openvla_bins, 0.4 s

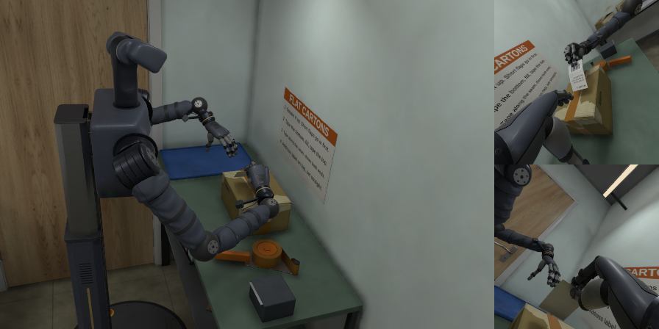R 3 26 1788, -29 -14 95, -3 -99 -15, 0, tips 14 42 123, 22 51 125, 4 51 125, -10 43 56, -22 42 51. L -119 -47 1972, 9 93 36, -74 -18 65, 96, tips 15 24 116, 21 -118 117, 4 -118 118, -12 -119 114, -28 -114 95. Base. Camera 1153, 8 -86 -50

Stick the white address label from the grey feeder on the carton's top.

128 126 131 130 125 126 0 127 128 128 128 128 128 128 128 128 128 128 128 128 128 128 128 128 128 128 128 128 255 128 128 128 128 128 128 128 128 128 128 128 128 128 128 128 128 128 128
